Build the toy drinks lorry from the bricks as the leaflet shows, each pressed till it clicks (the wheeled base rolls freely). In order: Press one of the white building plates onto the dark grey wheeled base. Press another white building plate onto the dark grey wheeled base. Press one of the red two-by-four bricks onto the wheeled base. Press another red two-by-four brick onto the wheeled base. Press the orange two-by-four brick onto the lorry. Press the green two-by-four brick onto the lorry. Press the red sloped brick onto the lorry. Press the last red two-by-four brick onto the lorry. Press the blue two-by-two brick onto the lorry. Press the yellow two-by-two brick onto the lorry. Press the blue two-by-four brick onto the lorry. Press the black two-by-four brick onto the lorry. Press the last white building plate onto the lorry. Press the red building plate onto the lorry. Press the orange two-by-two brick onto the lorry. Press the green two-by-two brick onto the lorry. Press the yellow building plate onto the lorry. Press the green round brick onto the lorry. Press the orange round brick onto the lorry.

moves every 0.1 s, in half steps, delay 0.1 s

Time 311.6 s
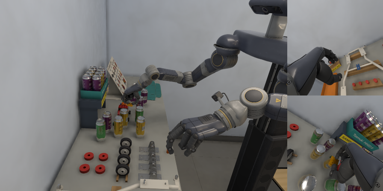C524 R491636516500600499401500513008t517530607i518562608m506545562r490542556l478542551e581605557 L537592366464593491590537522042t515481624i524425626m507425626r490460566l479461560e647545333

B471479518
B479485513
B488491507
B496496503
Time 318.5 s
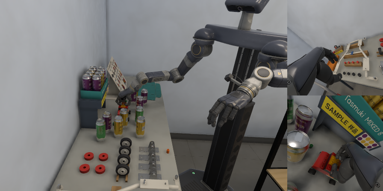C524 R475661556499600500400499503008t517532605i518564606m506545562r490543556l478542551e567615600 L572592404469593479578537551042t515481624i524425626m507425626r490460566l479461560e684545407

R500500500500500500500
hold
hold
R502504504500500498500
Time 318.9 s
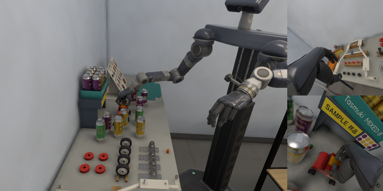C524 R475661556499600500400499503008t517531606i518563607m506545562r490543556l478542551e567616600 L571592404469593479578537551042t515481624i524425626m507425626r490460566l479461560e684545407

hold
hold
R502502502t500502499i500497499
R502500502t500501500i500499500
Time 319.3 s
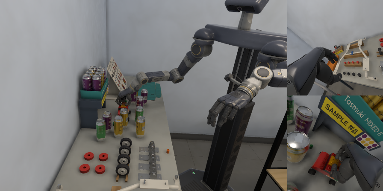C524 R475661556499600500400499503008t517531606i518563607m506545562r490543556l478542551e567615600 L572592404469593479578537551042t515481624i524425626m507425626r490460566l479461560e684544407

Rt500498500i500501500
R502494502t500497501i500502500
R502478502t500497500
R500464502m500500501
